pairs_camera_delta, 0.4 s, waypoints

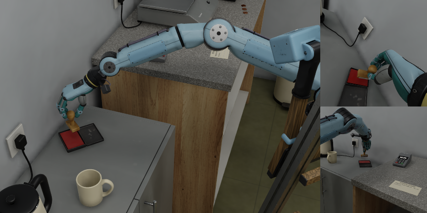R -318 27 1540, -21 81 55, -94 -1 -34, 24, tips 15 29 124, 21 69 125, 4 67 125, -12 62 122, -27 64 109. Camera 1103, 1 -79 -61

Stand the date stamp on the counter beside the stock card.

position x=+123 y=-87 z=+15 grip=-15 thumb thumb_x=+1 thumb_y=+11 thumb_z=-3 index index_x=+0 index_y=-9 index_z=-2 middle middle_x=+0 middle_y=-4 middle_z=-1 ring ring_x=+0 ring_y=+0 ring_z=+0 little little_x=+0 little_y=+0 little_z=+0
